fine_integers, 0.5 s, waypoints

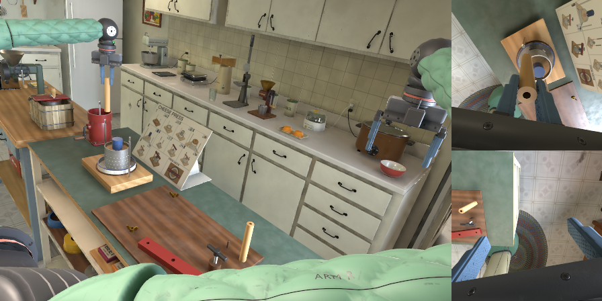R 740 -572 515, 0 0 -100, 0 -100 0, 110. L 895 535 407, -1 -1 -100, 56 -83 0, 23. Base. Camera -30 -499 749, 83 39 -41, 48 -87 15
74023,-57190,51477,31385,-2,-6,11000,89520,53474,40728,30014,9207,-168,2302,0,0,0

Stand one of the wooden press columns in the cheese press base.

74027,-57160,51495,31367,9,-6,11000,89930,55382,37881,30107,9104,-16,0,-28,-13,-2
